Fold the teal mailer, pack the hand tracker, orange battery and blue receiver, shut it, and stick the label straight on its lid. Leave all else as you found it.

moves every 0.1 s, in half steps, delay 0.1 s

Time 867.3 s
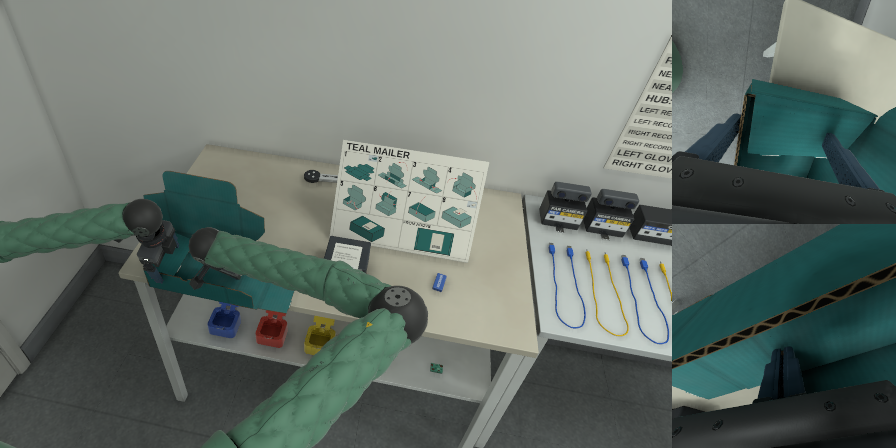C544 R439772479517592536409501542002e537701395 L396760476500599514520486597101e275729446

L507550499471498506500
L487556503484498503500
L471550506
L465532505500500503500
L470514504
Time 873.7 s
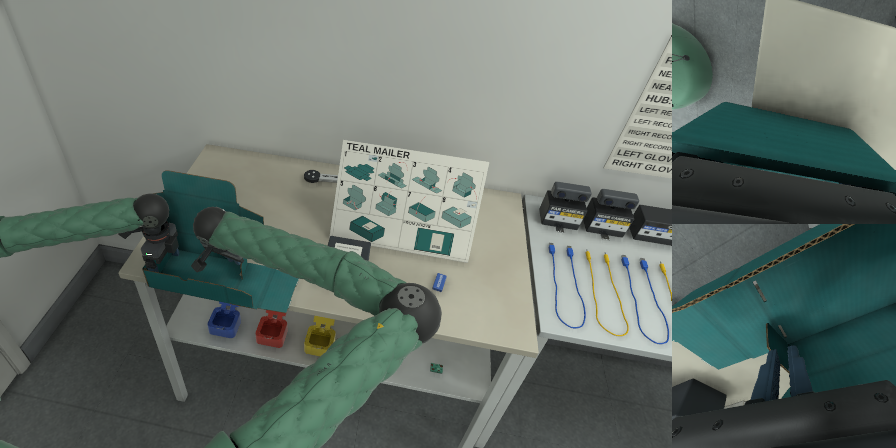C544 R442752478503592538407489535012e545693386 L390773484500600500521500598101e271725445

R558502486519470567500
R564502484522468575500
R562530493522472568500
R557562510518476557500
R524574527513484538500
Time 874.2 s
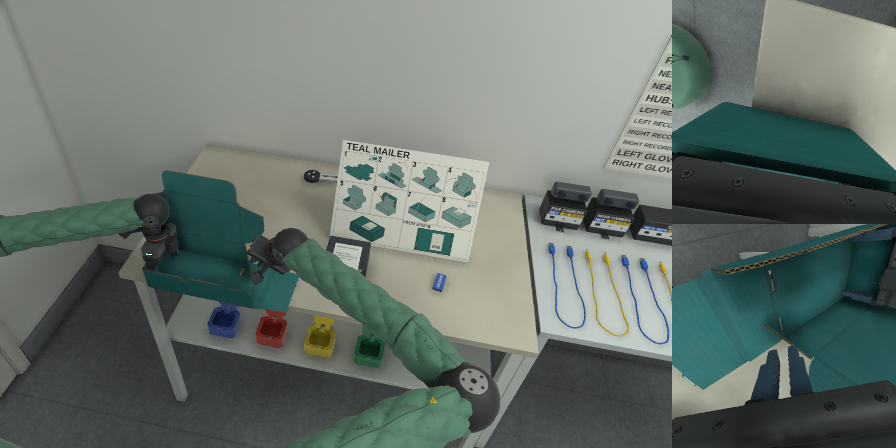C544 R457758476444570545424435507012e566714353 L390773484500600500521500598101e270724444

R486560537509490524500
R450534528504496512500e475534546
R429516508e478514546
R424500502e475500551
R421496508
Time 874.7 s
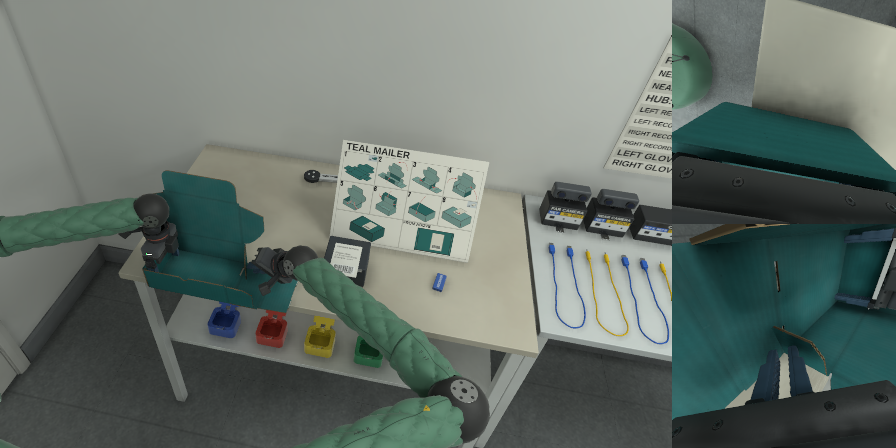C544 R447766482435562545431427501012e562721360 L390773484500600500521500598101e270725445

R429500527
R440502546
R459502544
hold
R498498504
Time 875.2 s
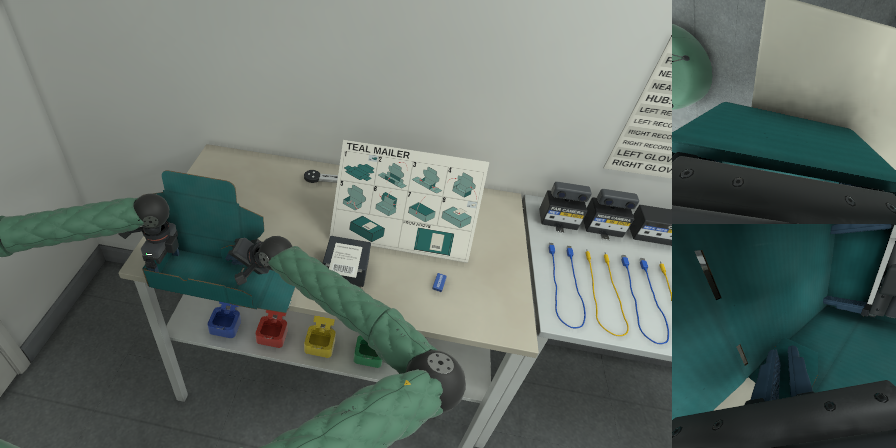C544 R435767490435562545431427501012e555722372 L390773484500600500521500598101e271725445

R502498499
R519498469500498500500
R547500428496498501500e538498438
R581498406487494503500e553496407
R594494410477490503500e544496415
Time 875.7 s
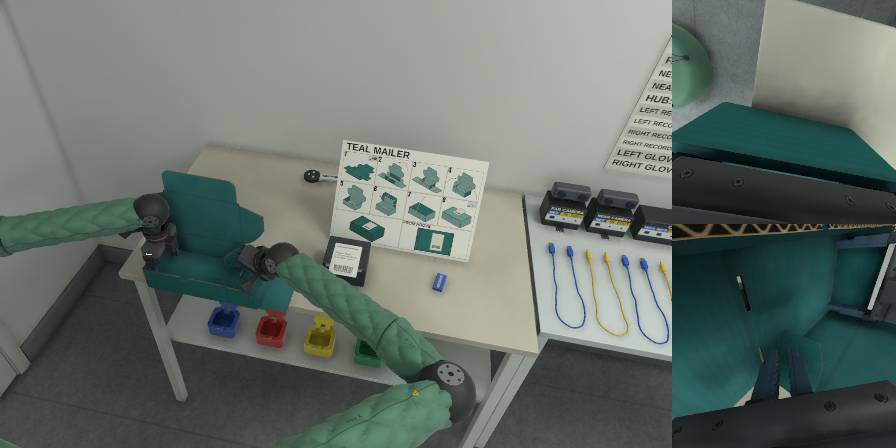C544 R444767478434563541432427503012e562721360 L390773484500600500521500598101e271725445

R599492412468484505500e538500420
R593490406462482508500e533500424
R552494396469484507500e525498436
R507500386480490504500
R462504402
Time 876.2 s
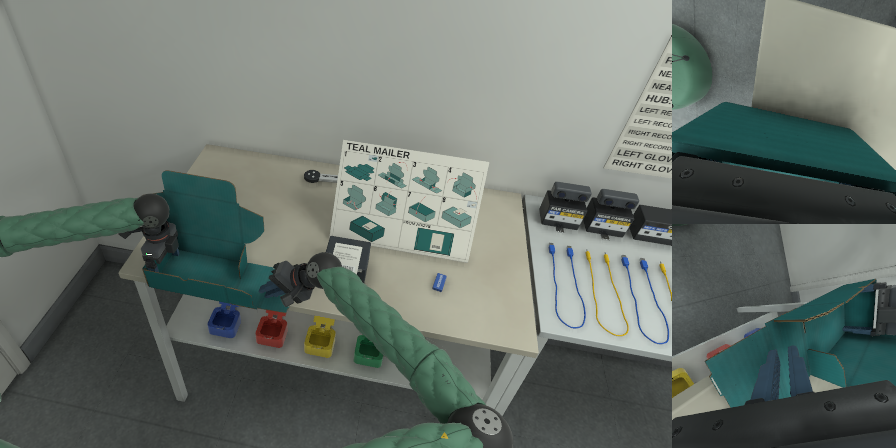C544 R460766454428567518435425513012e571719340 L390773484500600500521500598101e270725445

R440506433496498501500
R443504484
R463502528
R484498559e477506563
R493496573e473502568
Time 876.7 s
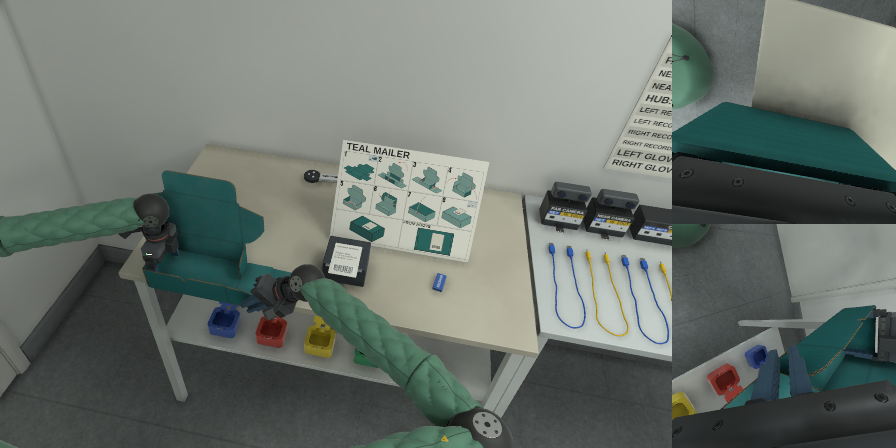C544 R450767451427567516435425514012e569720345 L390773484500600500521500598101e271725445

R481494575e470508571
R460494568e465512575
R441496551e464510573
R427496531
R423498504
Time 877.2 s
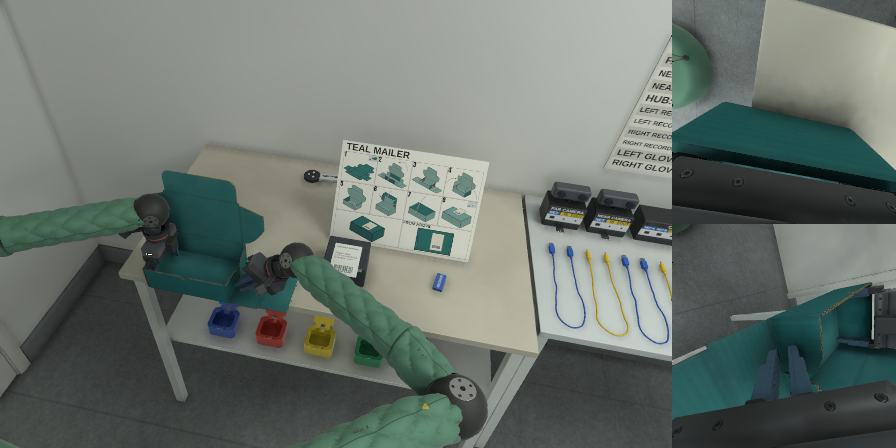C544 R440767466427567515435425514012e561721362 L390773484500600500521500598101e271725445

R424498479
R446500475
hold
R515478509
R548448528e505480496
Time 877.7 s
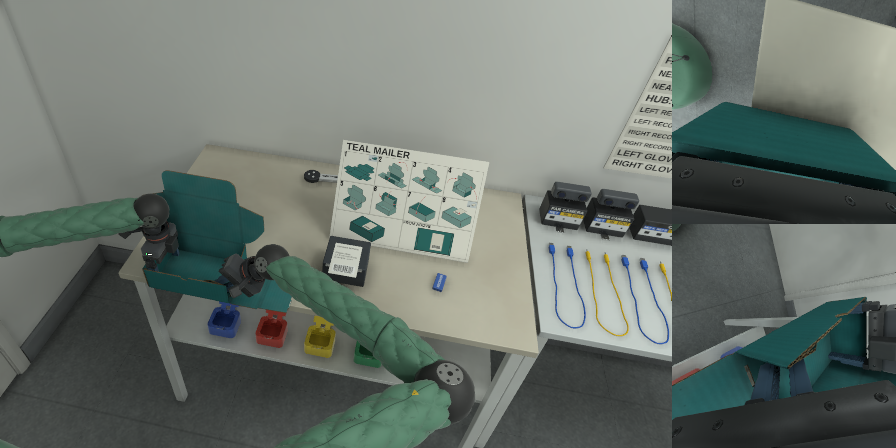C544 R430766464427567516435426514012e559721366 L390773484500600500521500598101e271725445

R571424527
R579416511502498499500
R575434488515482493500
R571454470534462488500
R566472461544448485500e520500458
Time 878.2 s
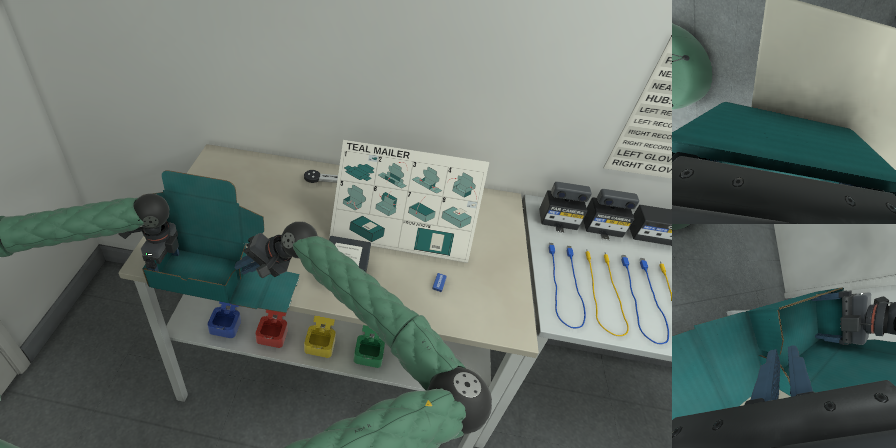C544 R449749465428568514431428497012e565716356 L390773484500600500521500598101e271725445

R560482459547446482500e518498459
R540488470535460487500
R517494486518480493500
hold
hold
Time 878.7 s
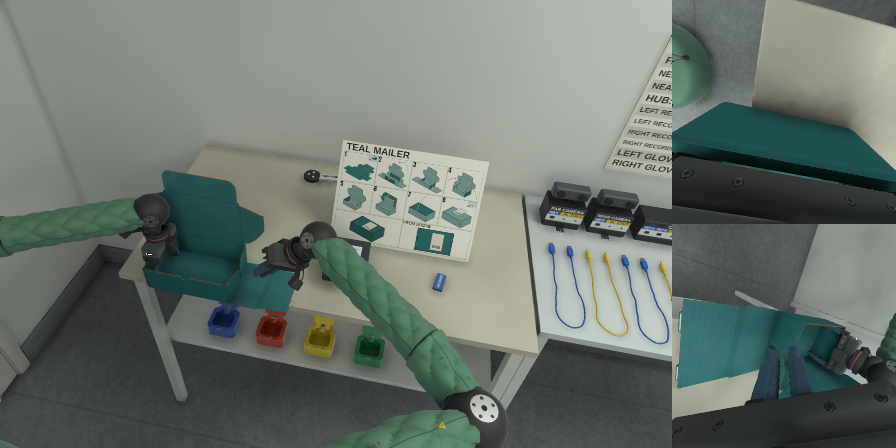C544 R458747459431571512431439461012e568715349 L390773484500600500521500598101e270725445

R493522472526486481540
R489546445554470461540
R485556427570462450540
R484552430572462452540e515498452
R484550433572462452540
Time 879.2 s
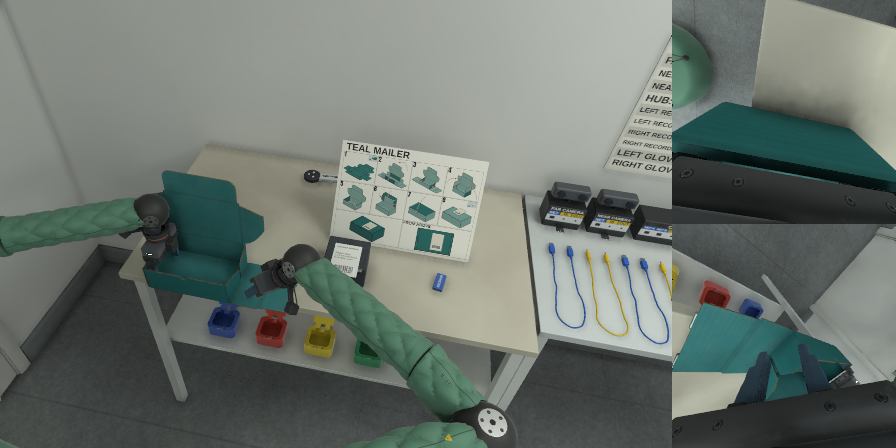C544 R456757447449580531433485428054e571715339 L390773484500600500521500598101e271725445

R484552436567464453540
R481560451559474462525
R476568471551486471500
R472578492543498486500
R469590510536508497500
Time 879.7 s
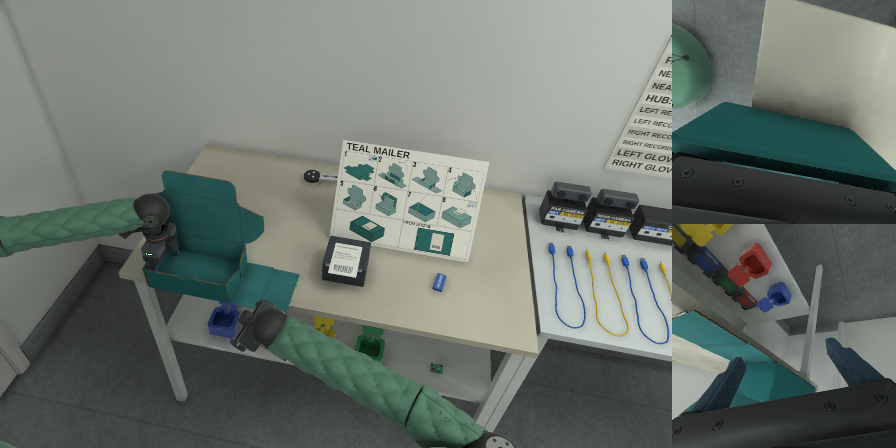C544 R451774437464570562451542424100e573723331 L390773484500600500521500598101e271725445

R472588526527514504500
R481558544515512503500e479560535
R491518549507506502500
R497468534
R490440510
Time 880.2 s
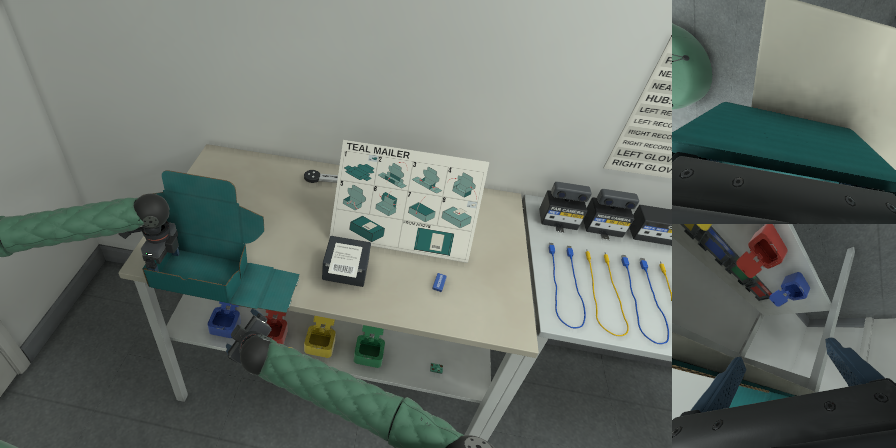C544 R447784445467560573445550433099e569735336 L390773484500600500520500598101e271725445

R477428506
R467430514
R473438530499500496500
R483446545499500493500e484474559
R487456554499500493500
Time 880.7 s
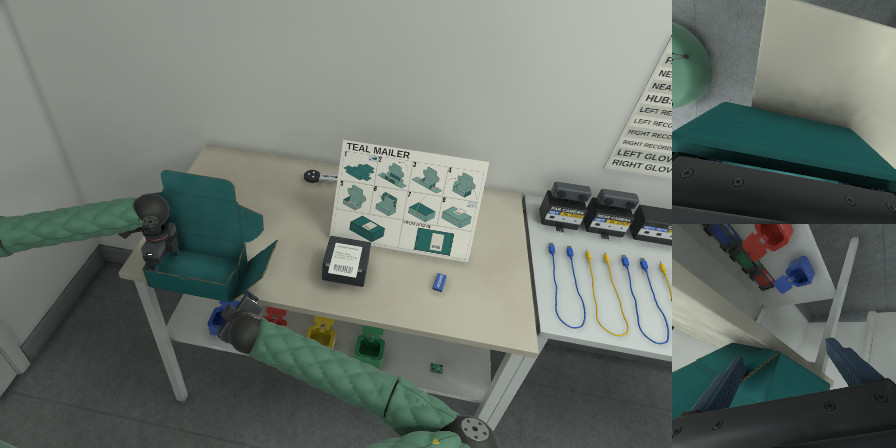C544 R442769451469561572446551433099e567730347 L390773484500600500520500598101e271725445

R486464553498500491500
R485468548498500491500
R484466541498500491500
R487462534500502490500
R483460530500500487500
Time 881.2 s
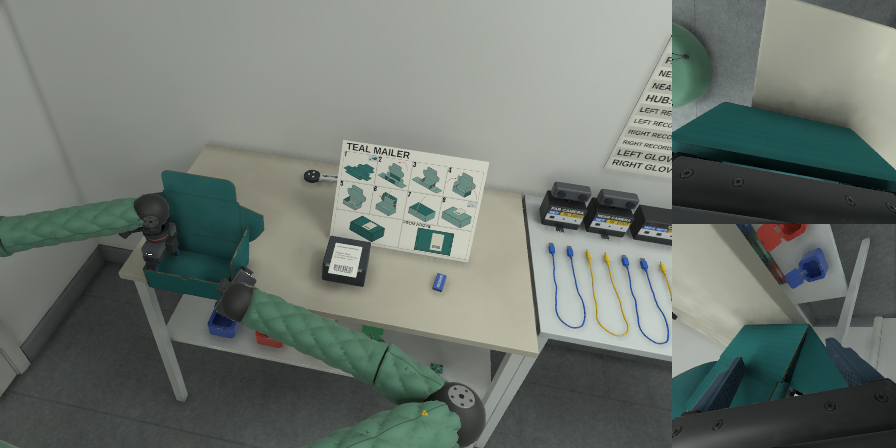C544 R439760462474565572450554433100e562725360 L390773484500600500520500598101e271725445

R476472527494498479500
R472486523481494474500
R473500517470490470500e452450583
R480508514465490467500e452444580
R485510513462492466500
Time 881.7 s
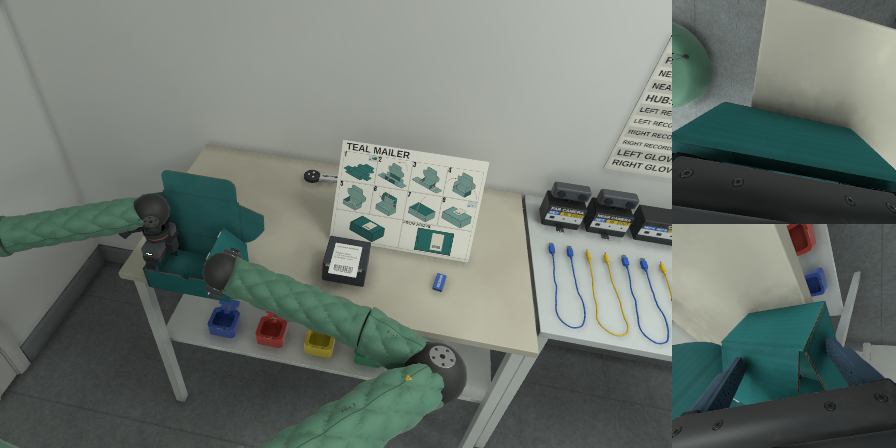C544 R434757467487580558466551421100e552713377 L390773484500600500519500598101e271725445

R488510510458492467500
R489506509455494470500
R486506509453496474500
R479510509449498485500
R478520508451498496500
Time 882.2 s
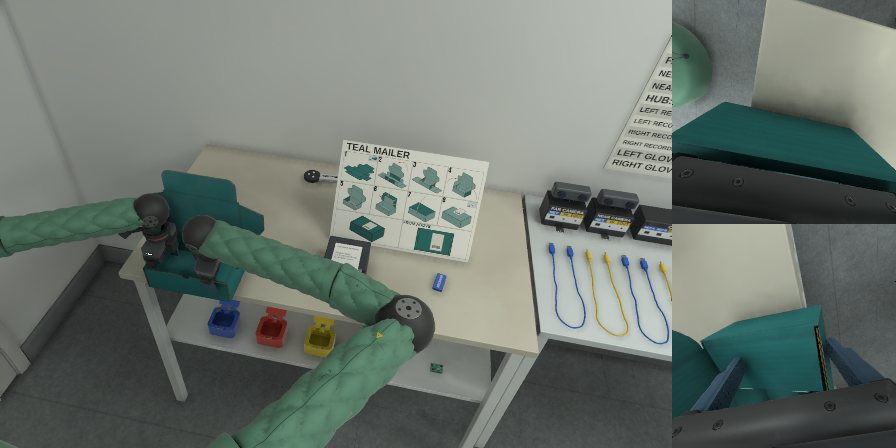C544 R431759470506597523479523405100e537704395 L390773484500600500519500598101e271726445

R483538504457500504500
R497552500468502505500e474532521
R515560496483502504500
R531546490
R535534489499500498500
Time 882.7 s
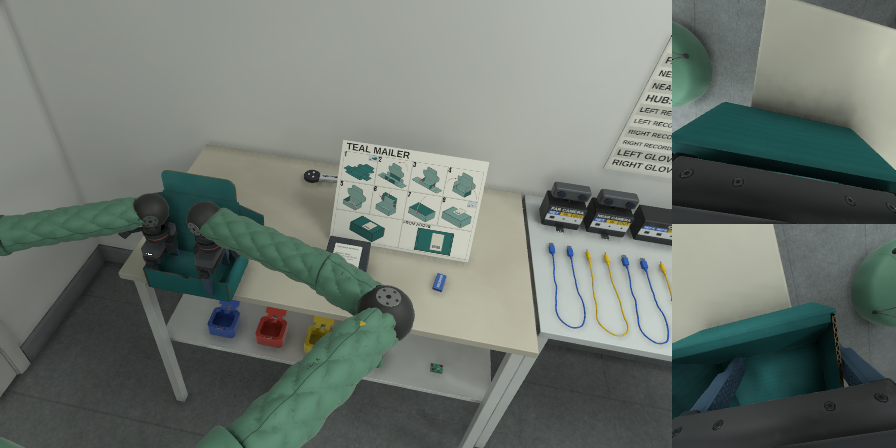C544 R431770470503600499479500402100e533709399 L390773484500600500519500598101e271724445

R529508492500500497500
R529498492499502496500
R532496492
R531494493
R526492494
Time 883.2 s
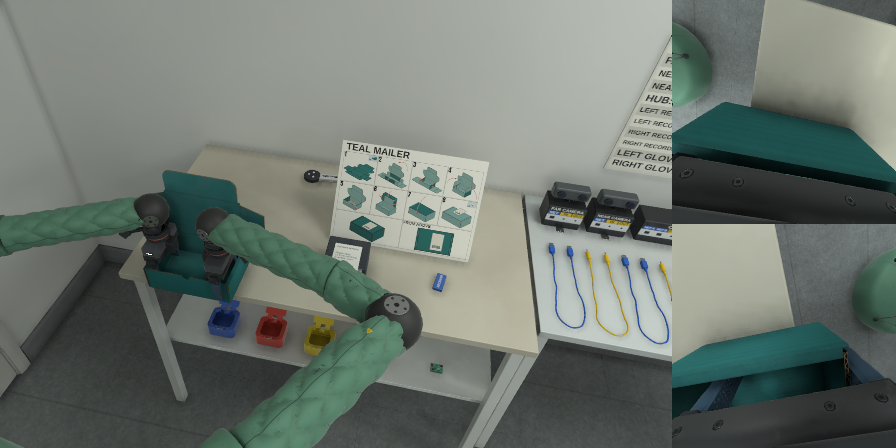C544 R436769469504600500482500402100e536709396 L391773484501600500520500598100e271724445

R522490495
R517490496
R513490497
R512494498
R513504500
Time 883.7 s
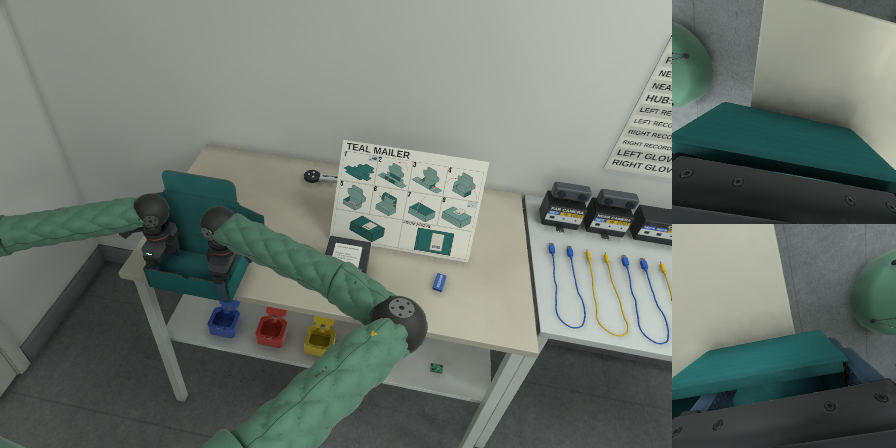C544 R438768468504600499482500402100e538709394 L391773484501600500521500598100e271724445

R510514500
R510520500
R506522501
R493516498
R482498497e482496520
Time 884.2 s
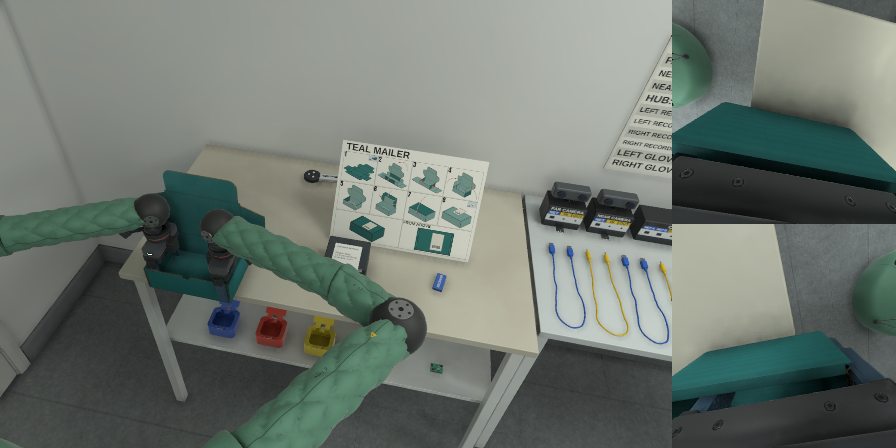C544 R437771468504600499481500402100e537710395 L391773484501600500521500598100e271724445

R482458497
R490424498
R499408498501502502500
R507420502
R521438522501500507500
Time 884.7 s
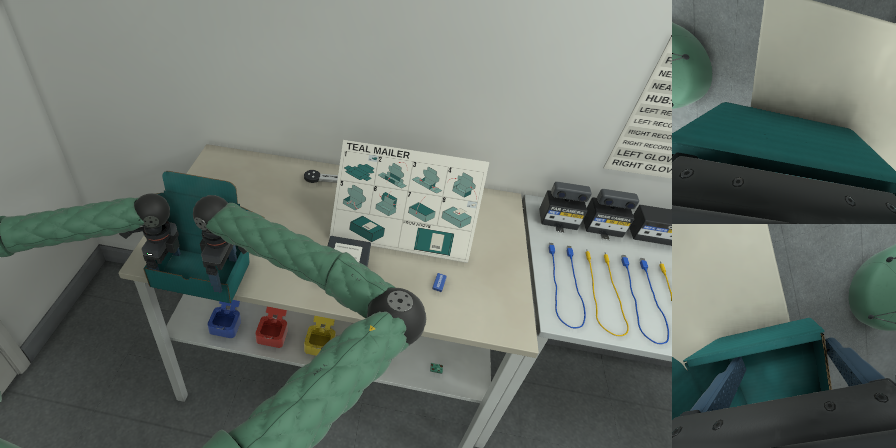C544 R436755468504600500479500402100e536703396 L391773484501600500521500598100e271726445

R528466534501500507500e508494494
R521500526499500506500e503506495
R506522508
R499536498500500500500
R497524500
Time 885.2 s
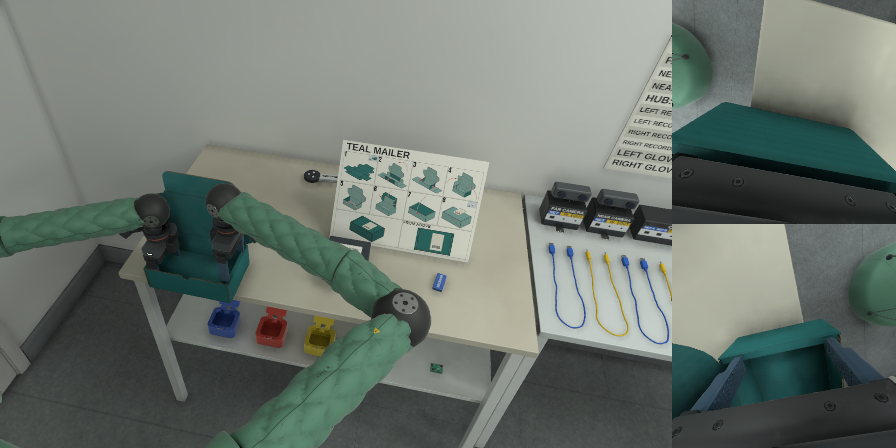C544 R440754473500600500479500402099e538703394 L391773484501600500521500598100e271726445

R499524498
hold
hold
hold
hold
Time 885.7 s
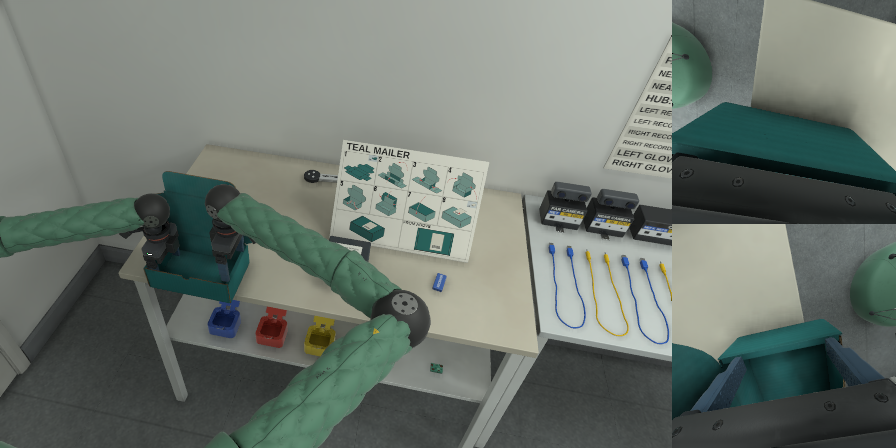C544 R440754473500600500479500402099e538703394 L391773484501600500521500598100e271726445

hold
R502498499 L500502497
R496474498 L506478498
R463464486 L512434496e520468512
R422464471 L513388494e523448515
R398480473 L505366491e519442513
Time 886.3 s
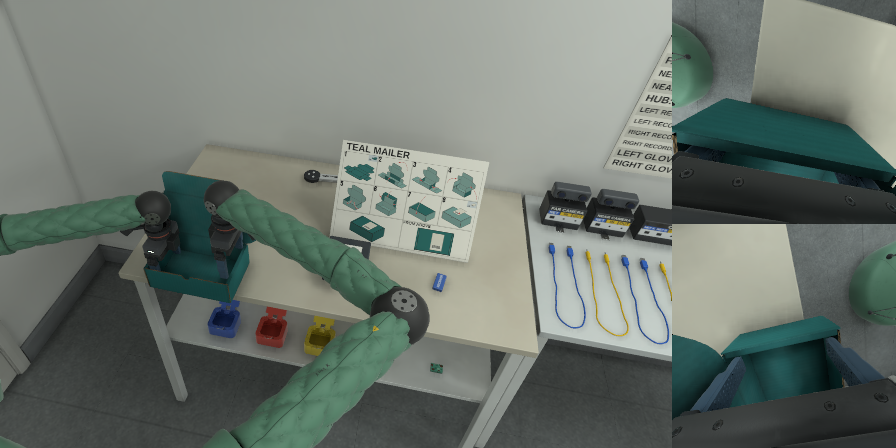C544 R435751472500600499479499402100e535700397 L392766485500600500521500598101e273719446

R397500491 L487380490500498500500e505454506
R410526504 L451408491499486496500e467468488
R428550507 L416442489495474491500e427490467
R460576504 L392468485494466489500e404504452
R485586504 L384478481494464489500e395508441
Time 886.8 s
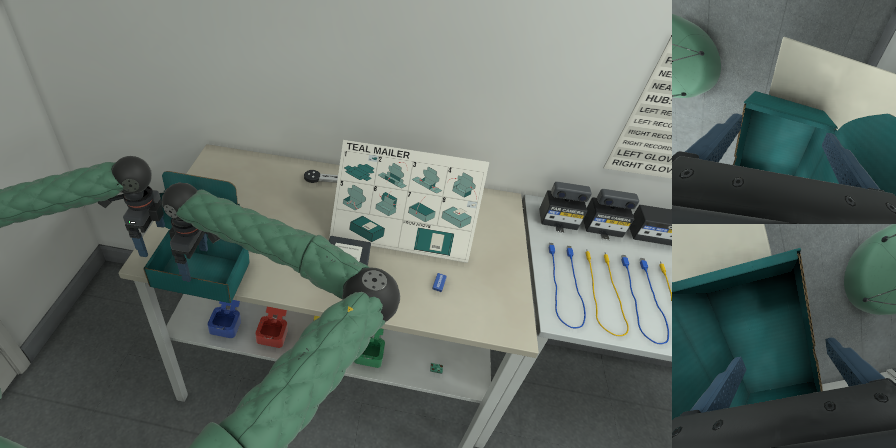C544 R413756471500600499479499402100e522704408 L381742482504600499508501600101e259711441

R507562518 L385482480494464489500e396508435
R513520538 L388480480494464489500e399506430
R515502550 L384482481494462489500e401508423
R513498551 L392484482494466489500e414502426
R512502550 L430492487495478494500
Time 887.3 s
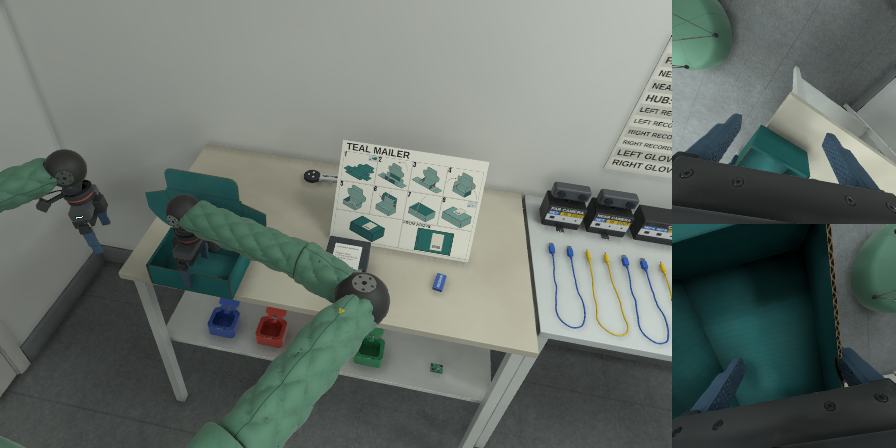C544 R414767479500600499479499402100e519708410 L351737478515599497476506597101e231711421

R512496547
R512468524 L504496499
R512440496e501470502
R512420483 L502496496500500500500
R516414485
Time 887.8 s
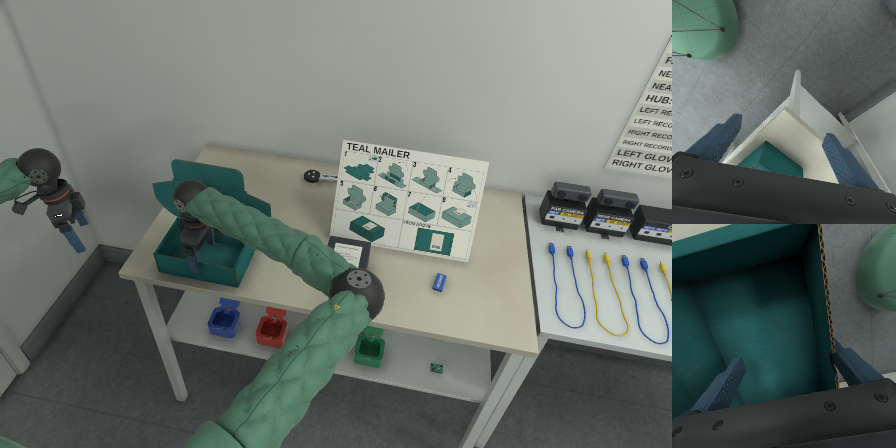C544 R417760486500600499479499402100e519703410 L345737477517598496470509595101e229712418

R518416490
R518426493
R512452496
hold
hold
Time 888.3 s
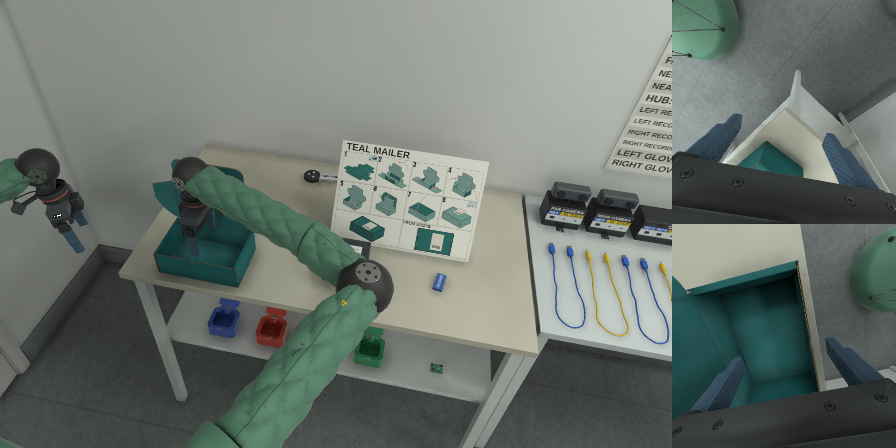C544 R420743484500600500479500402100e521697408 L345737477517598496470509595101e229712418

hold
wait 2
R505498496 L502496496
R506498495
hold
hold
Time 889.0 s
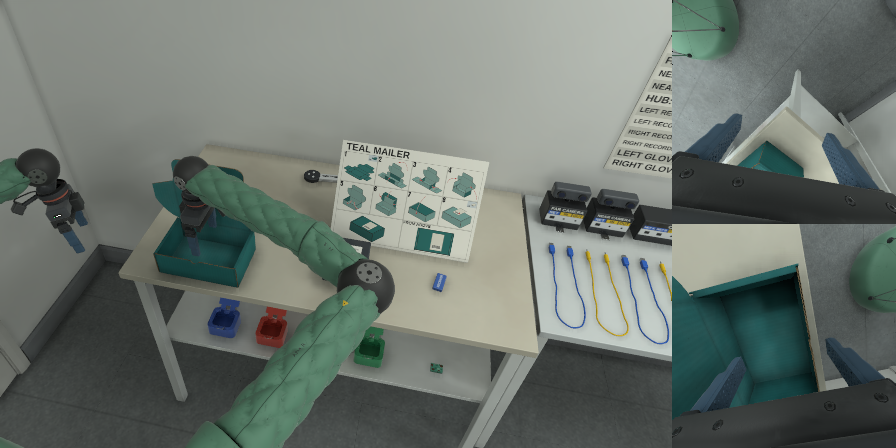C544 R421743484500600500479500402100e522697408 L345737476517598496470509595101e229712418

hold
R503498497 L503496497 B500501501
R508498494 L509496495 B501501503
R514496489500502500500e505498496 L513496494500502500500 B502501505
R524496485500504500500 L523498494500504500500 B503502507
R532498482500504500500 L531498493500504500500 B505503509
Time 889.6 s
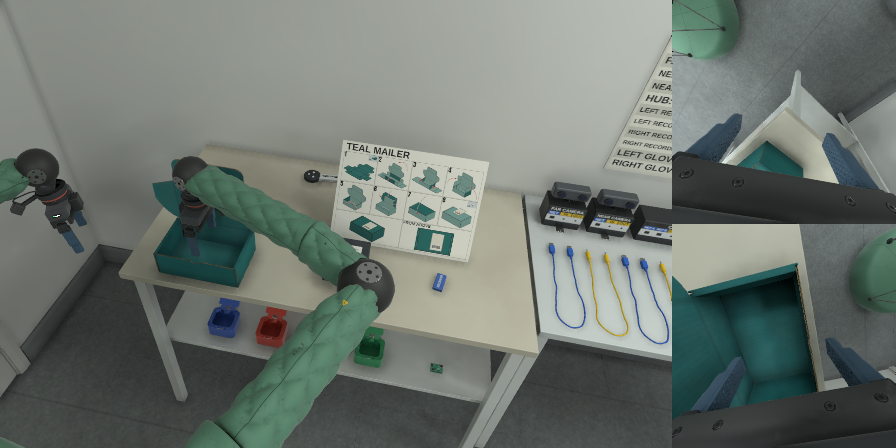C544 R421743484500600500479500402100e522696409 L345737476517598496470509595101e228712419

R536500478500504500500 L534498491500504500500 B506503511
R541498474500506500500 L541498490500506500500 B507503514
R548498471500508500500 L548496486500506500500e532500530 B508504516
R555496466500508500500 L553496485500506500500 B509505518
R558496463500508500500 L557496484500508500500 B510505519
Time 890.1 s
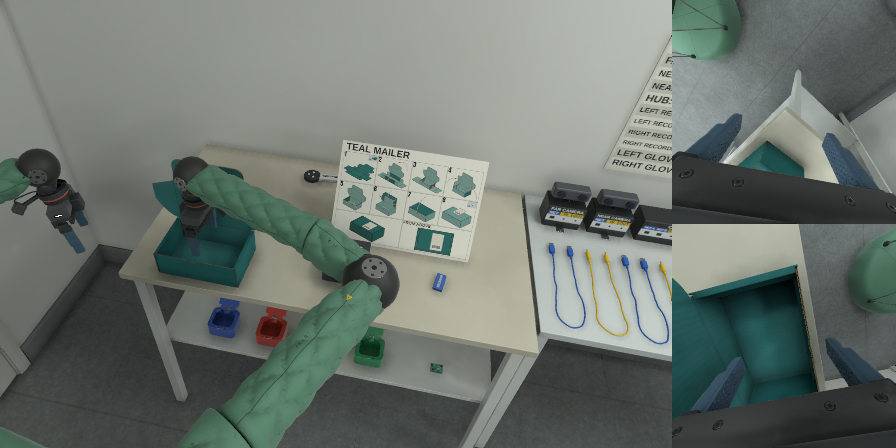C544 R421743484500600500479500402100e525697412 L345736476517598496470509595101e227711421

R561498461500508500500 L561500483500510500500 B510505521
R566498461500508500500 L566496483500510500500 B511506522
R570498459500510500500 L567496481500510500500 B512506523
R573496456500510500500e558506448 L570496482500510500500 B512506524
R574496455500510500500e557500446 L573498482500510500500 B512506525
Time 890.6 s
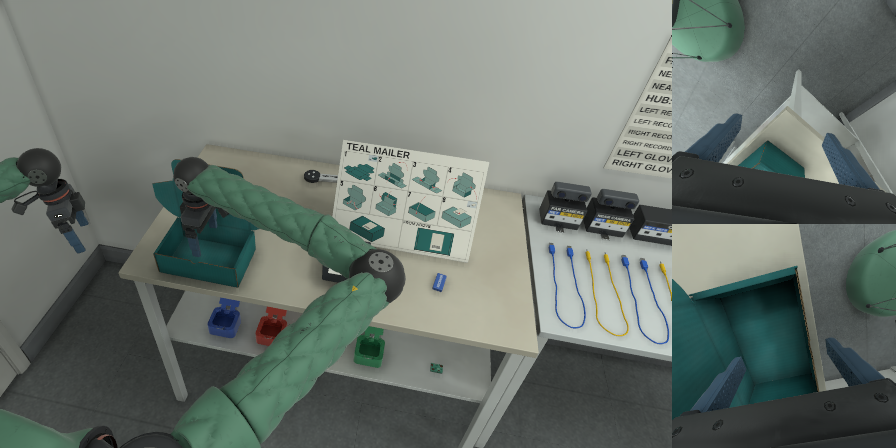C544 R421743484500600500478500402100e529698418 L345737476517598496470509595101e226713425

R576496454500510500500 L573498479500510500500 B513507525
R576496454500510500500 L572496480502510499500e554502544 B513507525
R573498456497510500500 L569498483502510499500 B512507524
R573496453497510500500 L572496480500510500500 B513507525
R570498456500510500500 L569496480500510500500 B512506524
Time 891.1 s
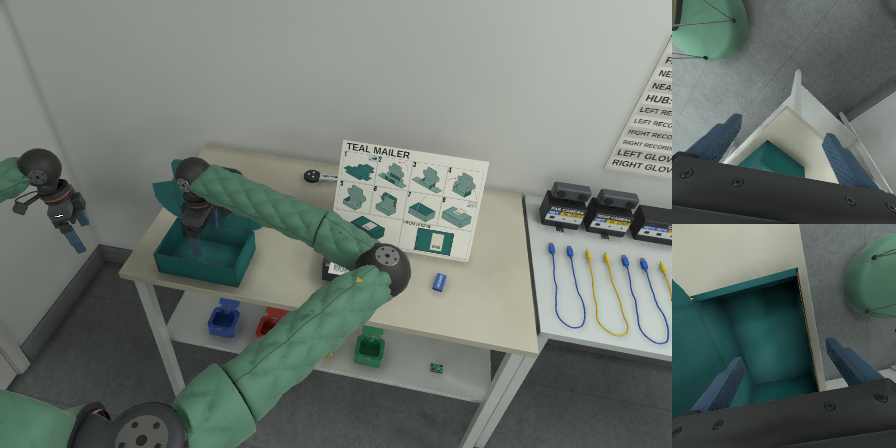C544 R422743483500600500478500402100e532699422 L346737476517598497470508595101e225713429

R565498460500510500500 L564498484500508500500 B511506523
R564498458500508500500e547504446 L563498482500508500500 B511506522
R558496460500508500500e539500450 L557496484500508500500 B511505521
R553496464500508500500e535498454 L553496485502508499500 B510505520
R550500467499508498500 L548502486500508500500e537510529 B509505518
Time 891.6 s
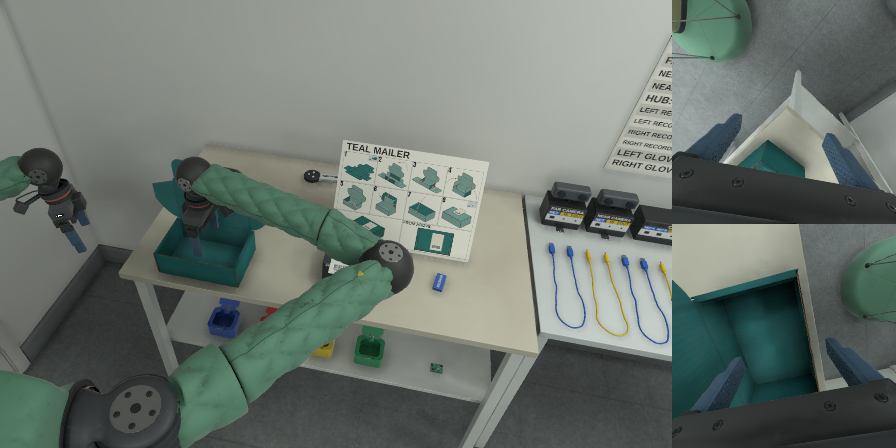C544 R422743483499600500478500402100e533699425 L346737476517599496470508595101e224713432

R543492473499506498500e525504467 L542494489500506500500 B508504515
R540494473500506500500 L538494487500506500500 B507503514
R535502477 L532502489 B506503512
R526494484500504500500 L526494494500504497500 B505503510
R517498486 L518498493 B504502507
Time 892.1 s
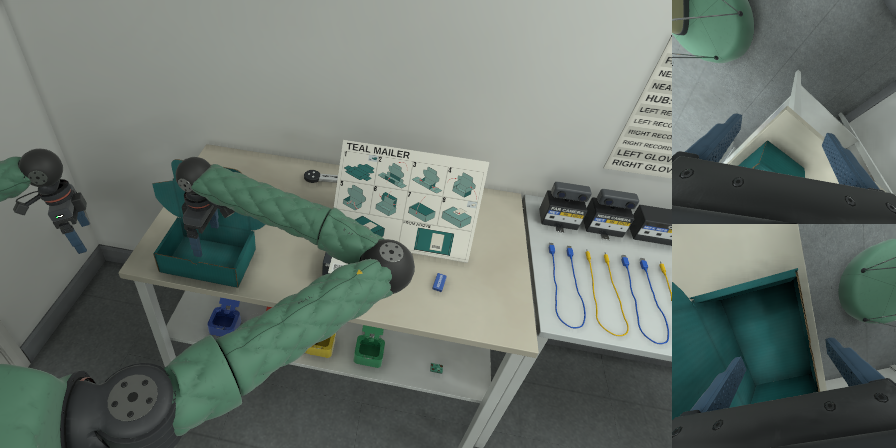C544 R422743484499600500479500402100e533700426 L346737477517599496470508595101e223713434

R510496490 L509498495500502500500 B503501505
L505496496
hold
R500498497
hold
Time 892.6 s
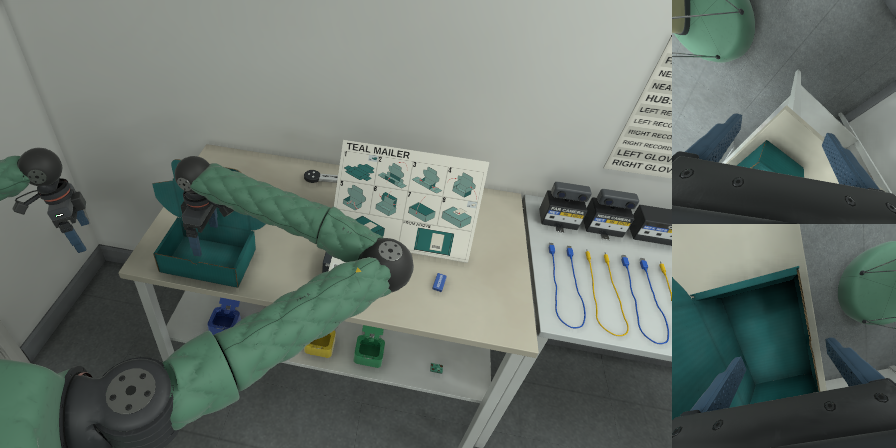C544 R422743484500600500479500402100e533700426 L346737477517599496470509595101e223713435

hold
L499498498
hold
hold
R531452493500500497460
R562408491499498496460
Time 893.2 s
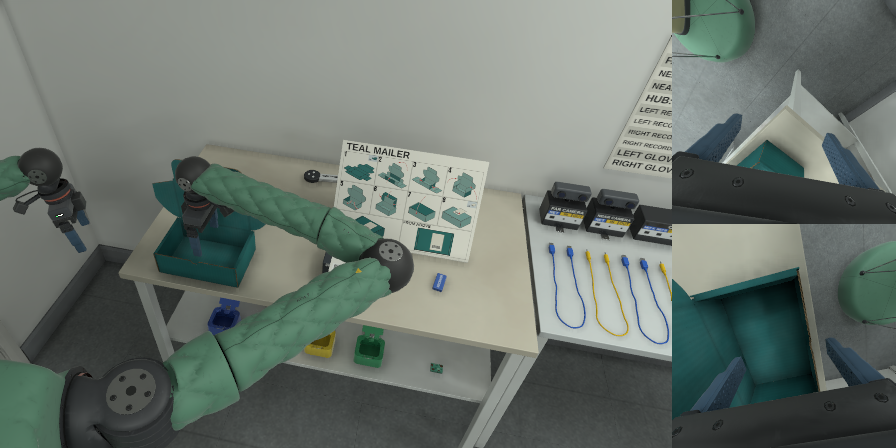C544 R424741484501600500479500402100e534700425 L346737477517598496470509595101e223713435

R578384488501498494460
R578384488499498493460
R575388491499498493478e516472469
R576388492498498494500
R565402491498498494500
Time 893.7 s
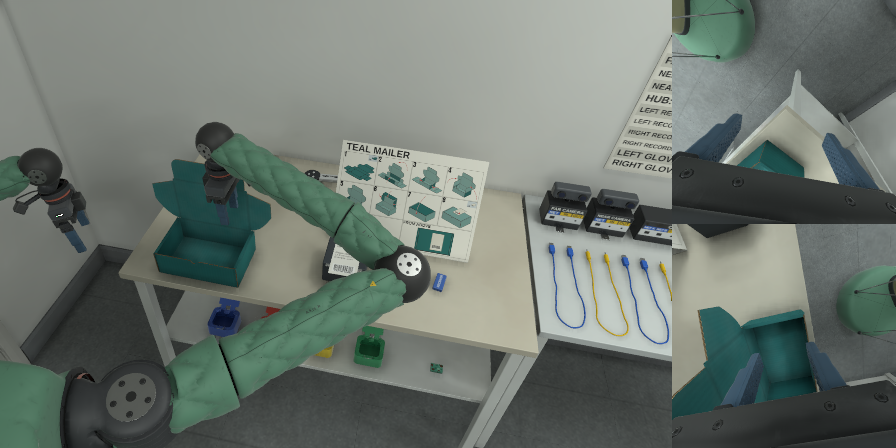C544 R444712482505600499481500402054e541693414 L346737477517598496470509595101e223713435

R552420491
R546432493499498496500e502480490
R554448518499498493500e501470492
R563470552499498493500e497468497
R561506582499498493500e490482513
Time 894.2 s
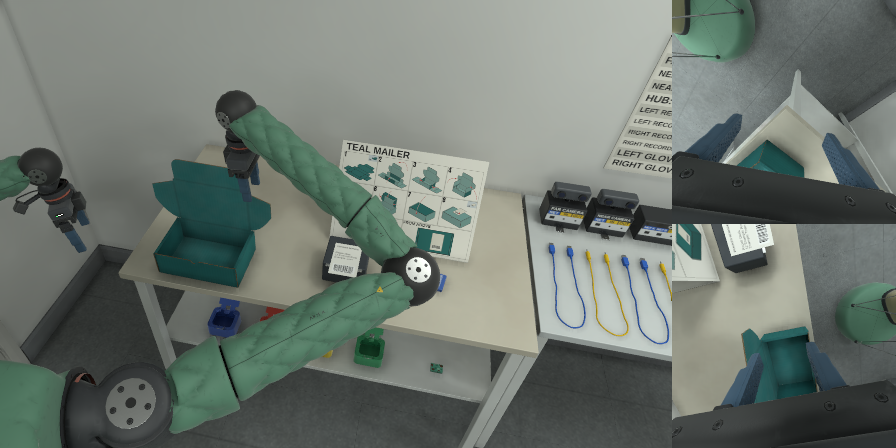C544 R459697485509600498482500402054e542688409 L346736477517599496470509595101e223713435

R551540600499498493500e484498528
R542562608501496492500
R537564609501496492500
R540564609501498492500
R539566608501498494500
